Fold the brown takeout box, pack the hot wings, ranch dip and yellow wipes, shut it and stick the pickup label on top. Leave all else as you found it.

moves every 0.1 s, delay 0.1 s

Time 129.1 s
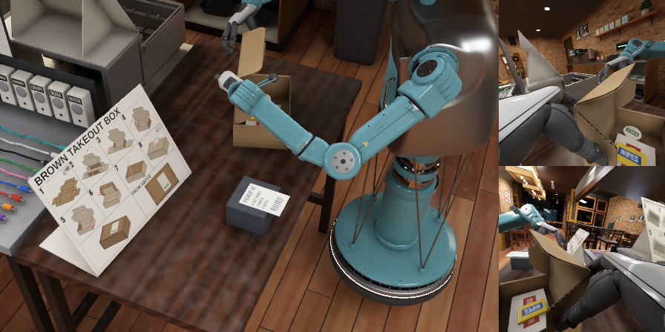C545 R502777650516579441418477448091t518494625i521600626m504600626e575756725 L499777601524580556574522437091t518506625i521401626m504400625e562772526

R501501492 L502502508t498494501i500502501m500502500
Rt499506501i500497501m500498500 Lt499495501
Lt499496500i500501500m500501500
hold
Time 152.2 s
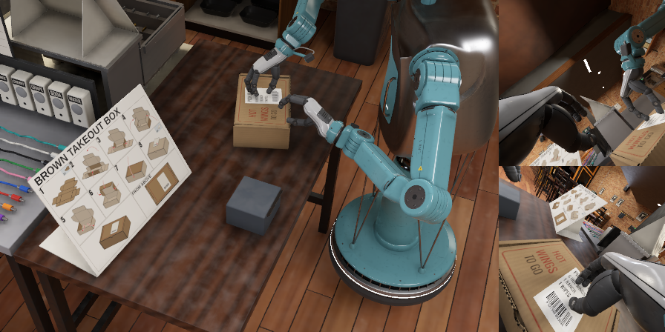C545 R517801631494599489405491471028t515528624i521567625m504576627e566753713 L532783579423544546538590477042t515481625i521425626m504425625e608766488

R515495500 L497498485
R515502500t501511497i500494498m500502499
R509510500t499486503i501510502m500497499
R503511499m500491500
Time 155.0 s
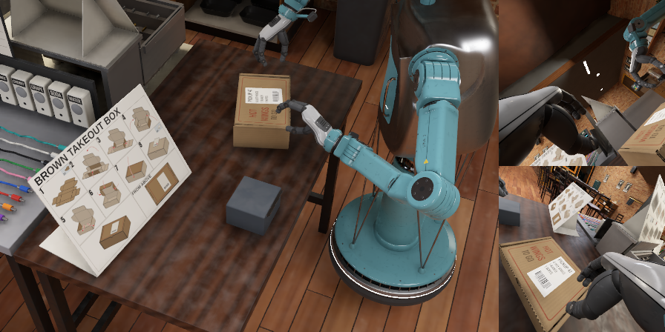C545 R525784657511597478404505471045t515517625i521577626m504577625e583742736 L531782576424544548537590476049t514485625i521421625m504421625e609761486

R503494537
R501498512
R499500500500500500500
hold
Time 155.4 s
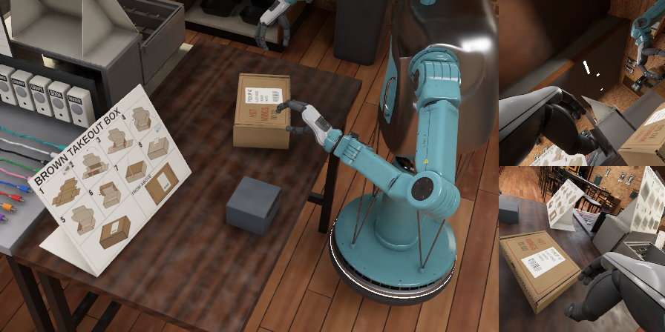C545 R526782666515596476405508471051t515514625i521580626m504580625e590740740 L531782576424544548537590476049t514485625i521421625m504421625e609761486

L500500500
hold
hold
hold
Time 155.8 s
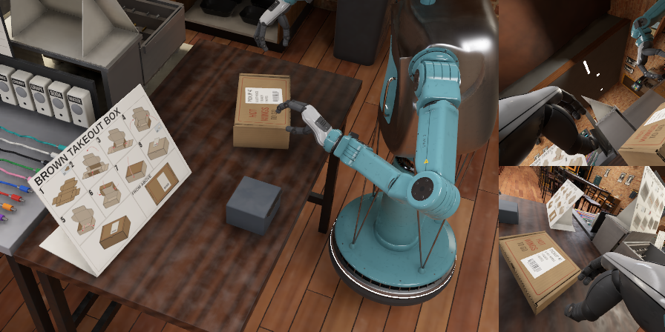C545 R526783666515596476405507471051t515514625i521580626m504580625e590740740 L531782576424544548537590476049t514485625i521421625m504421625e609761486

hold
hold
hold
hold
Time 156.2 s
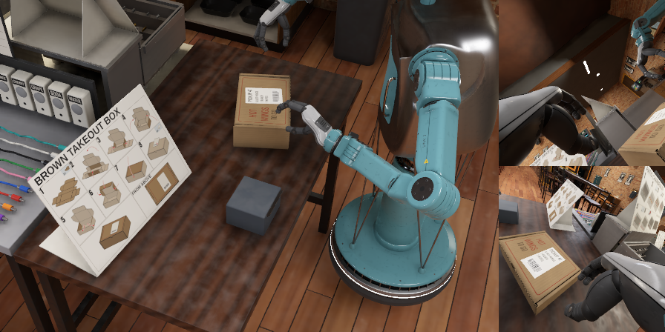C545 R526783666515596476405508471051t515514625i521580626m504580625e590740740 L531782576424544548537590476049t514485625i521421625m504421625e609761486

hold
hold
hold
hold
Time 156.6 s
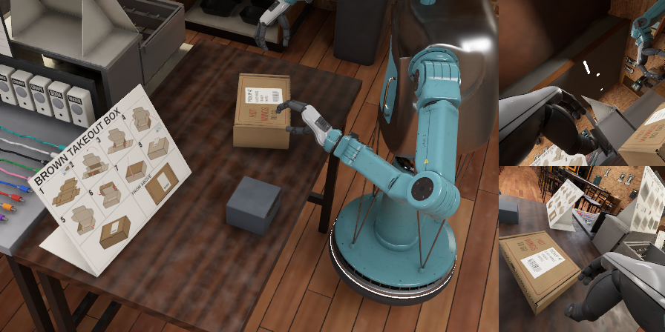C545 R526783666515596476405508471051t515514625i521580626m504580625e590740740 L531782576424544548537590476049t514485625i521421625m504421625e609761486

done
